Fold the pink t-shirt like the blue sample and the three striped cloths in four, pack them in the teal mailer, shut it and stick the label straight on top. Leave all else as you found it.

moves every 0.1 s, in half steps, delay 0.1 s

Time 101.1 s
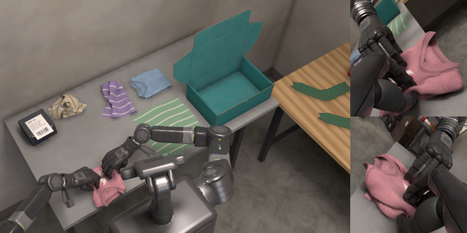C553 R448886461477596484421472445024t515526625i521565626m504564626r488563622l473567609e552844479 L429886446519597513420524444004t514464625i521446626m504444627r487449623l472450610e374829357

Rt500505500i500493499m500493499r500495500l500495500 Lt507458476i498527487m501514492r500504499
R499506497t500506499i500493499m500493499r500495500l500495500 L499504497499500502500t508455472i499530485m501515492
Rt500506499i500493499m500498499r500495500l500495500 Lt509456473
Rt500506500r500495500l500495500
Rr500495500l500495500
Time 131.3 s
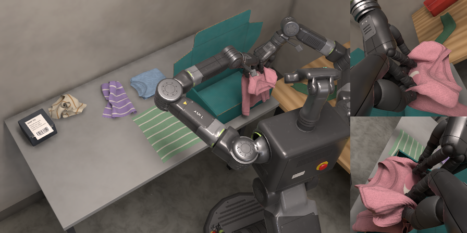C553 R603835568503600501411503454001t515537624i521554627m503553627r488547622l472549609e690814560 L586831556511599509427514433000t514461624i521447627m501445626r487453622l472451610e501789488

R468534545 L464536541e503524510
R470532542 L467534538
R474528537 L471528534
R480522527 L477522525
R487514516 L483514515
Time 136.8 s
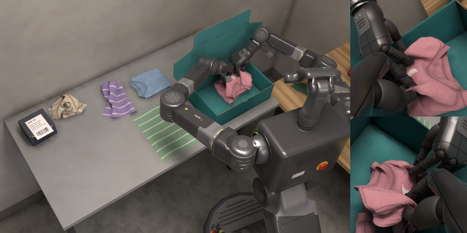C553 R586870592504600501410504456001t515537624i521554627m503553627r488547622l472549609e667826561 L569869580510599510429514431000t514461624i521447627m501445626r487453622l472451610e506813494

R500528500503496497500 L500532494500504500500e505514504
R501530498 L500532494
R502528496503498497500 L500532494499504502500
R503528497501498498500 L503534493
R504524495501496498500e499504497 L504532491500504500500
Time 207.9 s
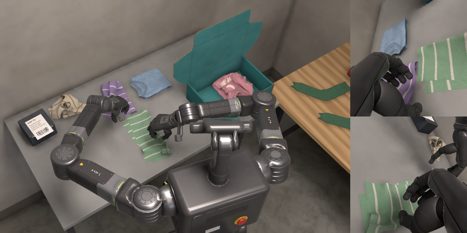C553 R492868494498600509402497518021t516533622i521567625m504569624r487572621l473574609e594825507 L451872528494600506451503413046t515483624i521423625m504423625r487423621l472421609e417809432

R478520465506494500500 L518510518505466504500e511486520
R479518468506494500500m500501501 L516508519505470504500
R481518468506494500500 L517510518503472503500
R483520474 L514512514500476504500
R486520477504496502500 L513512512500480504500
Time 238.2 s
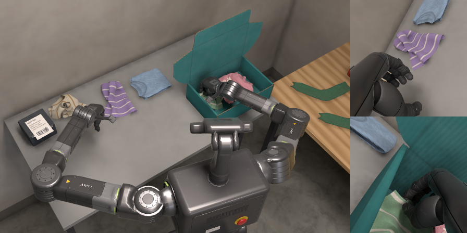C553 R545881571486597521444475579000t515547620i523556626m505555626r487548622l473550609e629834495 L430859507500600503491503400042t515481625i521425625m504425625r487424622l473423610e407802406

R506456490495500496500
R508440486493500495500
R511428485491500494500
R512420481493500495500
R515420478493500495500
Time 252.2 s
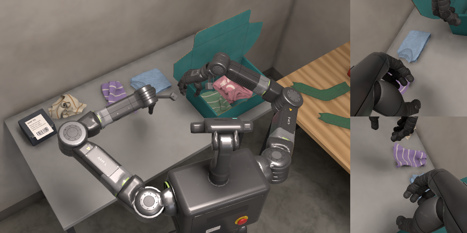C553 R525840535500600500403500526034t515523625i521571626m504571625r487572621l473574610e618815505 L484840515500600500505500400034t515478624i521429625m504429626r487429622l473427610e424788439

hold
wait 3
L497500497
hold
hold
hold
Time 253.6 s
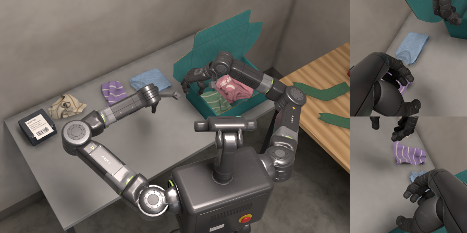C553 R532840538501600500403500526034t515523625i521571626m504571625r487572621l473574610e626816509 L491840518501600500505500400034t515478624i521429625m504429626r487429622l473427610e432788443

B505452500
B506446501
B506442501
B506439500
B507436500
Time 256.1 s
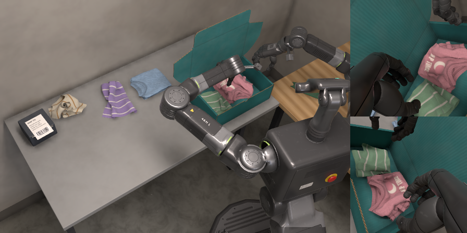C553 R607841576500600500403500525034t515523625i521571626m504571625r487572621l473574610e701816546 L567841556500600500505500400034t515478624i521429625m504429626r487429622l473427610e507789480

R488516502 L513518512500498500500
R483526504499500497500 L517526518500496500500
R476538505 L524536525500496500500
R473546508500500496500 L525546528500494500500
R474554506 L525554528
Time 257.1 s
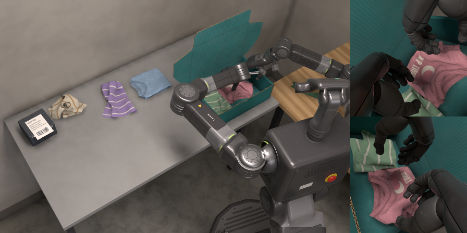C553 R599863579504600499403504525034t515523625i521571626m504571625r487572621l473574610e693825546 L576863567500600500511500401034t515478624i521429625m504429626r487429622l473427610e517800492

R503572499 L504568506
R503568499 L501566503
R501560498 L500556500
R500550500 L500544500
R501540498 L501536498e507518505
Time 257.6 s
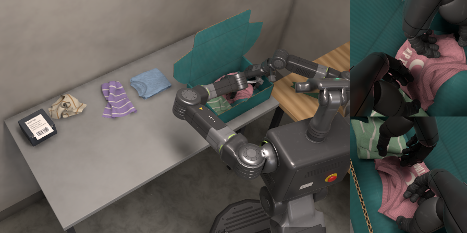C553 R600880579504600499403504525034t515523625i521571626m504571625r487572621l473574610e693833544 L576879568500600500510500401034t515478624i521429625m504429626r487429622l473427610e519809494

R501532498501500503500e502510496 L499530497
R503524499 L499520497
R503516499 L501512498
R501510498499502502500 L501508498
hold
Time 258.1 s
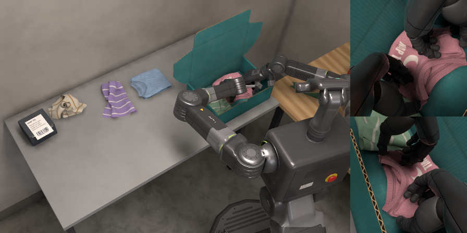C553 R600885579502600500403502526033t515523625i521571626m504571625r487571621l473574610e693835543 L576884568500600500511500401034t515478624i521429625m504429626r487429622l473427610e520812494

R501504498500500500500r501500501
Rm500501501
Lm500501499
Ri501500500
Rr500501500
hold
Rm500502502
Rr500502500
R502502496500500504500i499500499r499502500 L501502498
R503502497501500507500 Lm500499501
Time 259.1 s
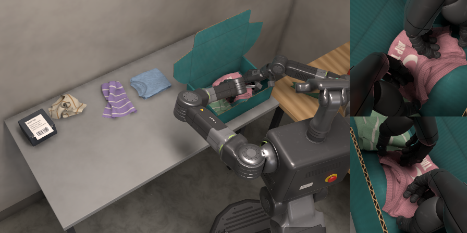C553 R600885579500600501403500525033t515523624i521571625m504570626r488571621l473574610e694835543 L576884568500600500511500401033t515477624i521429625m504430625r487429622l473427610e520812494

Rm500503501
R502502496499500502500i500500501r500501501
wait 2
Rt500502500i500498500m500499500r500499500 Lt500499500i500501500m500501500r500501500
Rt500505500i500494500m500494500r500495500l500496500 L499500497t500496500i500505500m500505500r500505500l500504500
Rt500505500i500494500r500494500 Lm500505500
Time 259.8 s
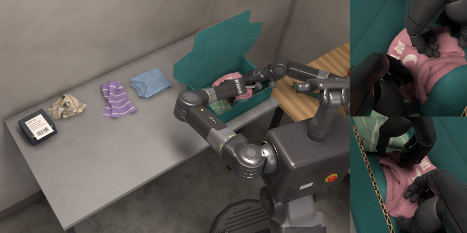C553 R600885579497600501403497526029t515525624i521569626m504569626r487570622l473573610e695836542 L576884568500600500511500401031t515476624i521431625m504431625r487430622l473428610e520812495

R501502498t500505500i500494500m500494500r500495500l500496500 Lt500496500i500505500m500505500r500505500l500504500
Rt500505500i500493500m500494500r500494500l500495500 Lt500496500i500505500m500505500r500505500l500505500
Rt500505500i500493500m500494500r500494500l500495500 Lt500496500i500506500m500506500r500505500l500505500
Rt500504500i500493500m500494500r500494500l500494500 Lt500496500i500506500m500506500r500505500l500506500
Rt500505500i500493500m500494500r500494500l500494500 Lt500495500i500507500m500506500r500505500l500506500
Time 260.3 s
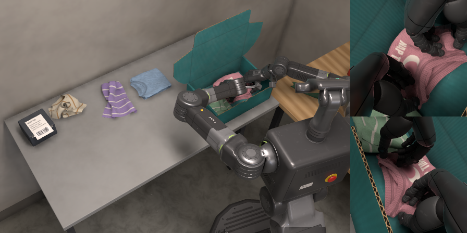C553 R600885579497600501403497525014t515531625i521559626m504562626r487562622l473566610e695836542 L576885568500600500510500401020t515472624i521437626m504437626r487438622l472435610e520812494

Rt500505499i500493499m500493499r500494500l500494500 Lt500495500i500507499m500506499r500505500l500506500
Rt499505500i500492499m500493499r500494499l500494500 Lt500494500i500509499m500507499r500505500l500506500
Rt499505500i500493499m500493499r500494499l500494499 Lt500494499i500508499m500506499r500505500l500506500
Rt499505500i500494499m500494500r500494500l500494499 Lt500493499i500508499m500506499r500505500l500506500
Rt500507499m500494499r500495500l500494500 Lt500493500i499508499m500506500r500506500l500506499
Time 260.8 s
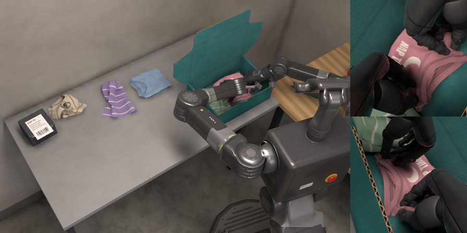C553 R600885579497600501403497525001t515535625i521551626m504553626r487553622l472555609e695836542 L576884568500600500511500401008t515467625i522444627m504446626r487446622l472445610e520812494

Rt500504499m500494500r500495500 Li499503499r500506500l501506499
Rt501517495i499492497m500496498r500495500l500496500 Lt500498499m500506499r500505500
Rt504534485i498483492m501492495 Lt501482494i499513496m501505497
Rt507548472i496475486m501488492 Lt504465485i498523491m501509495
Rt507549470i496473485 Lt507452473i497530485m501513492
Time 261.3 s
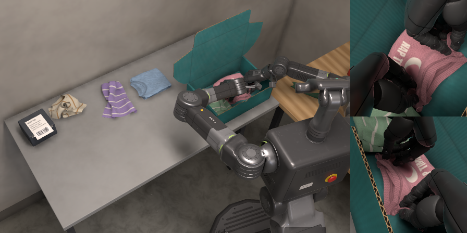C553 R600885579497600501403497525000t515537625i521551626m505550625r487547622l472549609e695836542 L576884568500600500511500401001t515464625i522447627m504449626r487453622l473451609e520812494

Lt507453471i496530484m501514492
hold
Rm497488493
Ri495472485
hold
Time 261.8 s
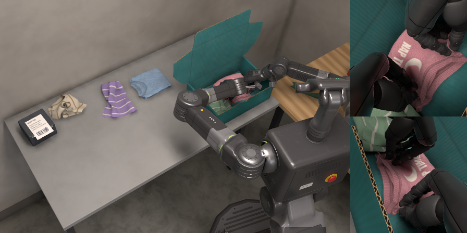C553 R600885579497600501403497525000t516538625i522551626m505550625r487547622l472549609e695836542 L576884568500600500511500401000t516462624i522447627m504449626r487453622l473451609e520812494

Ri495471484m501487492
Rt507547470m502487493
Rm502487493
R503500499 L501500498
R502496501t507548470 L501496498
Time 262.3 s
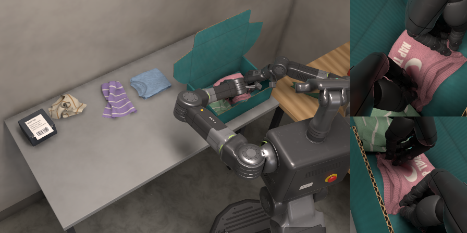C553 R600885579497600501403497525000t515539625i522551626m503549625r487547622l472549609e695836542 L576884568500600500511500401000t516462624i522447627m504449626r487453622l473451609e520812494

R502490501 L499492497
R499482502 L498484499
R497472503 L496474498i496530485
R494460504 L496462500
R493452506 L496454500
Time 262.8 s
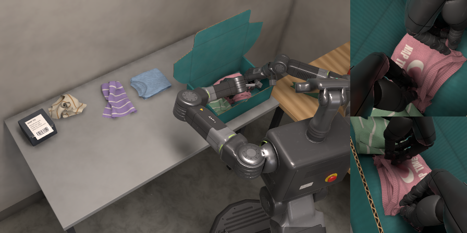C553 R599881580498600501403498525000t515540625i522551626m503549625r487547622l472549609e695834543 L576880568500600500510500401000t515462624i522447627m504449626r487453622l473451609e519810494

R492446510 L494448504
R490444513 L492446503e496468498
R488442514501502503500 L491444507503502499500e493466495
R488448513501502503500 L491450507504502500500
R487446516502502505500 L488450508508504501500
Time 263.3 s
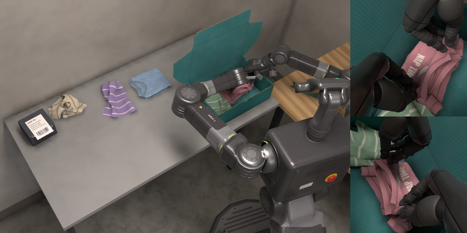C553 R597868584497600501404496526000t515540625i522551626m503549625r487547622l472549609e692829545 L574868570500600502510502400000t515462624i522447627m504449626r487453622l473451609e518803493

R488452514502502505500 L488454508508506501500
R490462513501502507500 L488462508508506501500
R493470512 L493470508508504501500
R496478509500500504500 L497480503
R496484505501500503500 L497486501504502500500
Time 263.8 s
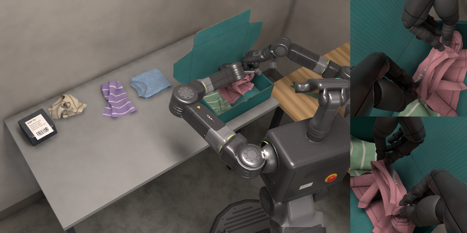C553 R595860587492600502404492527000t515540625i522551626m503549625r487547622l472549609e690826547 L572860572499600508506508401000t515462624i522447627m504449626r487453622l473451609e515800491

hold
hold
hold
hold
hold
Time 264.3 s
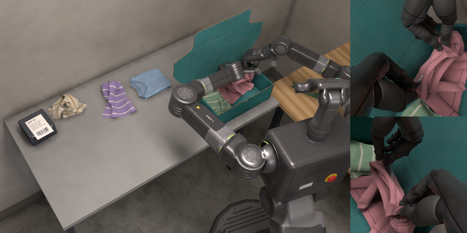C553 R594859588492600502404492527000t515540625i522551626m503549625r487547622l472549609e690826547 L572859573500600509506509401000t515462624i522447627m504449626r487453622l473451609e515800490

hold
hold
hold
hold
hold
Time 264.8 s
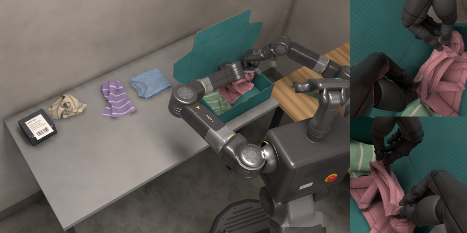C553 R594859588492600502404492527000t515540625i522551626m503549625r487547622l472549609e690826547 L572859572500600509506509401000t515462624i522447627m504449626r487453622l473451609e515800490

hold
hold
hold
R501490498 L500490500
R500482500501500503500 L500482500
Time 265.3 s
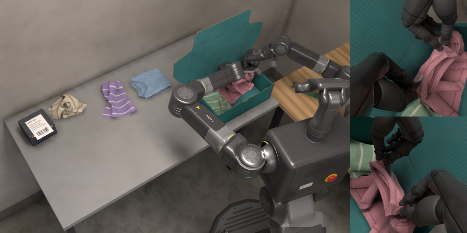C553 R594858588492600502404491527000t515540625i522551626m503549625r487547622l472549609e690826547 L572858573500600509506509401000t515462624i522447627m504449626r487453622l473451609e515800490

R499466502 L498468499504502502500
R498454504502502505500 L498456499504504500500e498476495
R498436504501502507500 L497438501506504500500e494466489
R498424504503502508500 L499424502508504501500
R501416503503502510500e504466506 L500416500511504500500
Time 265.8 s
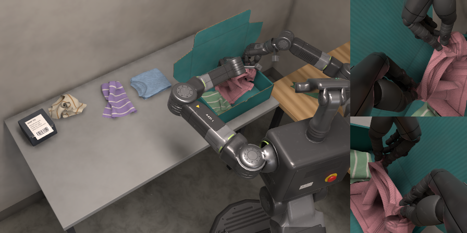C553 R594845589487599504405486528000t515540625i522551626m503549625r487547622l472549609e690822548 L571845574500599514503514401000t515462624i521447627m504449626r487453622l473451609e514794489

R502414501503502510500e504466506 L501414498511504500500
R502414501504502510500e505468504 L500412496511504500500
R503414499504500510500e503472503 L500412494513504501500
R504412495504500512500e506474502 L500412494513504501500
R507414492503502514500e510474502 L504414491513502501500
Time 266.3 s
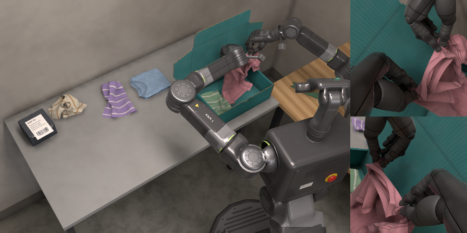C553 R594827589479597507407477528000t515540625i522551626m503549625r487547622l472549609e692814549 L571827573500597523500523403000t516461624i521446627m504449626r487453622l473451609e512785484

R509414489503502514500 L507412488515502500500
R512414486505502515500 L509414482515502500500
R513412484505502515500 L510414480515502500500e499466482
R514414482505502513500 L510416480513500499500e500466483
R514416482504500512500 L510416480513500499500e502466484
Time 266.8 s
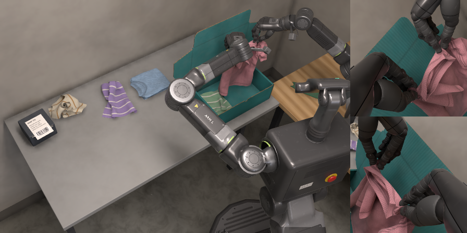C553 R597804586466593511411464529000t514540625i522551626m503549625r487547622l472549609e695808548 L574804570501593536499536407000t516461624i522446627m504449626r487453622l473451609e512777480

R515420480504500512500 L513420479513500501500e502468484
R515416478504502512500 L514416476513500501500
R517418474504502512500 L517420474513500501500
R518420473504502512500 L518418473513500499500
R518424473504500512500 L518424473513500501500
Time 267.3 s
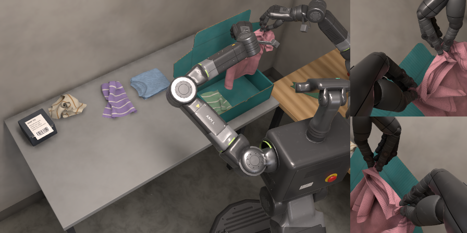C553 R600786582458590514415456528000t514540625i522551626m503549625r487547622l472549609e698802548 L577786566501590544499544410000t516461624i522446627m504449626r487453622l473451609e513770476

R517434474503500510500 L515434474511500500500
R515446478501502507500 L514446477e507474488
R511464485502502505500 L509464482504500500500e506480490
R506476490 L505476487
R503488493 L503490493
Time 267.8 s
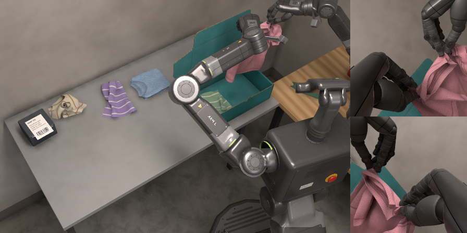C553 R603775578453587516418450528000t514540625i522551626m503549625r487547622l472549609e699798547 L580775561501587550499550413000t516461624i522446627m504449626r487453622l473451609e514765474

R500494496
hold
L499496497
hold
hold
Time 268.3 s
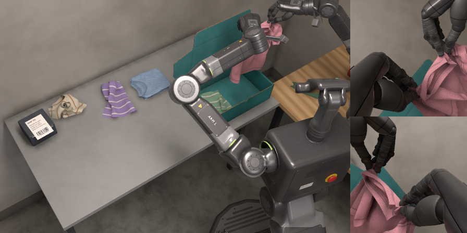C553 R603774577453587516418450528000t515540625i522551626m503549625r487547622l472549609e699798547 L580774561501587550499550413000t516461624i522446627m504449626r487453622l473451609e514764474

hold
R498498495
hold
hold
hold
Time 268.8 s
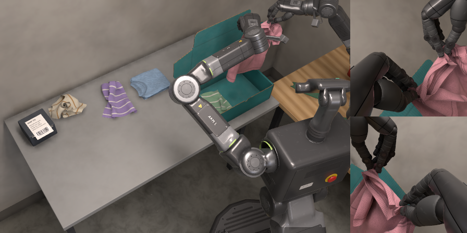C553 R603774577453587516418450528000t515540625i522551626m503549625r487547622l472549609e699798547 L580774561501587550499550413000t516461624i522446627m504449626r487453622l473451609e514764474

hold
hold
hold
hold
hold
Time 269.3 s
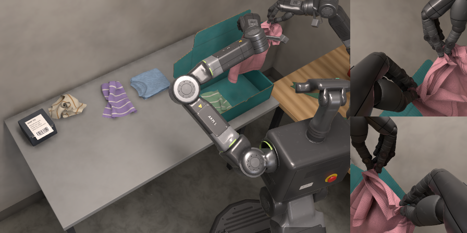C553 R603774577453587516418450528000t515540625i522551626m503549625r487547622l472549609e699798547 L580774561501587550499550413000t516461624i522446627m504449626r487453622l473451609e514764474

hold
hold
hold
hold
hold
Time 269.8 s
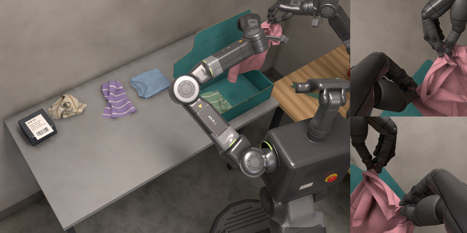C553 R603774577453587516418450528000t515540625i522551626m503549625r487547622l472549609e699798547 L580774561501587550499550413000t516461624i522446627m504449626r487453622l473451609e514764474

hold
hold
B500501500
B499505501
B498511503
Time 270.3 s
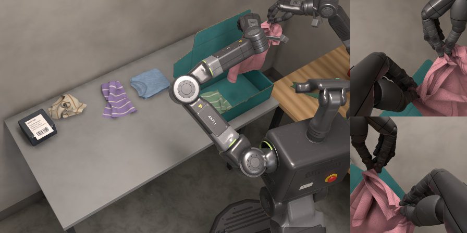C553 R602774577453587516418450528000t515540625i522551626m503549625r487547622l472549609e698798547 L580774561500587549499549413000t516461624i522446627m504449626r487453622l473451609e514764473

B497519505
B497527508
B496534509
B494540511
B493546512
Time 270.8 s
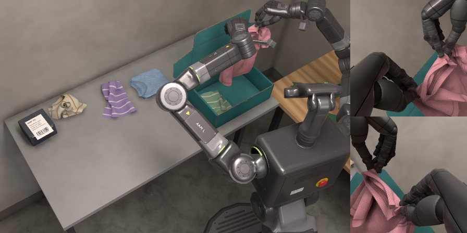C553 R581775568452587515417450525000t514540625i522551626m503549625r487547622l472549609e681798542 L559774551499587549502549413000t516461624i522446627m504449626r487453622l473451609e499764462

B492551514
B492556515
B491560517
B490563518
B490566518
